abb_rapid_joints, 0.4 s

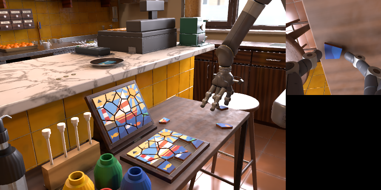R joints 35 29 16 124 -24 34 -95, 464 -159 34, 0 0 -100, 21 98 0, 52, tips 0 -39 176, 30 124 157, 0 37 178, -30 124 157. Torso joints 708. Base. Camera -15 1039 517, 62 -71 -33, -76 -65 -3
MoveAbsJ [35.5,28.5,15.8,124.3,-24.1,33.8,-94.7], vmax, fine, tool0;
g_MoveTo 51.9;
Set_thumb [0.0,-38.6,176.1];
Set_index [30.3,123.9,157.3];
Set_middle [0.0,36.6,177.9];
Set_ring [-30.3,124.3,157.1];
Set_torso [707.9];
Set_base [0.0,0.0,0.0];

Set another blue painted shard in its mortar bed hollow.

MoveAbsJ [35.0,29.9,15.1,124.3,-24.5,32.0,-93.6], vmax, fine, tool0;
g_MoveTo 39.8;
Set_thumb [0.0,-32.2,175.1];
Set_index [30.3,119.0,161.3];
Set_middle [0.0,28.1,176.9];
Set_ring [-30.3,119.4,161.1];
